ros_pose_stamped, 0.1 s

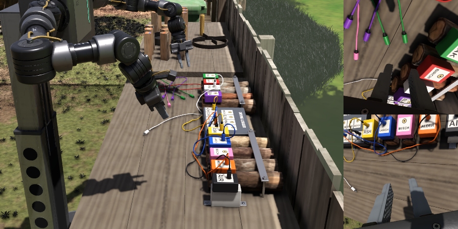R 477 -401 1145, 34 41 -85, 33 -89 -30, 27. L 515 464 1019, 23 -29 -93, 95 27 15, 27. Base. Camera 589 -1634 1701, -6 91 -42, 100 7 0
right_pose: {position: {x: 0.4771, y: -0.4009, z: 1.1455}, orientation: {x: -0.951, y: -0.135, z: -0.204, w: 0.188}}
right_gripper: {position: 0.0265}
left_pose: {position: {x: 0.5151, y: 0.4643, z: 1.0190}, orientation: {x: 0.601, y: 0.776, z: -0.045, w: 0.186}}
left_gripper: {position: 0.0265}
base: {forward: 0.0000, left: 0.0000, turn_left: 0.000}

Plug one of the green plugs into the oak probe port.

right_pose: {position: {x: 0.4776, y: -0.4007, z: 1.1451}, orientation: {x: -0.952, y: -0.134, z: -0.201, w: 0.188}}
left_pose: {position: {x: 0.5196, y: 0.4727, z: 0.9977}, orientation: {x: 0.503, y: 0.845, z: -0.063, w: 0.171}}
base: {forward: 0.0001, left: 0.0000, turn_left: 0.000}
